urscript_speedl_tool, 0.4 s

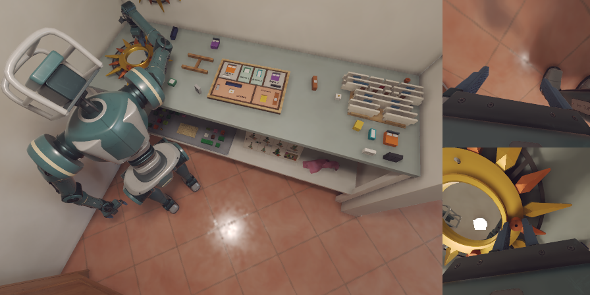R -533 923 1136, -1 100 1, 3 -1 100, 26. L -797 1502 203, 0 100 -1, 69 1 72, 110. Base. Camera 1796, -5 91 40, 100 5 0

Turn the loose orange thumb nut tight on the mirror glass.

speedl(in_tool([0.000, -0.001, 0.000, 0.01, 0.00, 0.84]), a=5) # right
rq_move(160) # right
speedl(in_tool([0.000, 0.000, 0.000, 0.00, 0.00, 0.00]), a=5) # left
rq_move(0) # left
set_base([0.000, 0.000, 0.000])
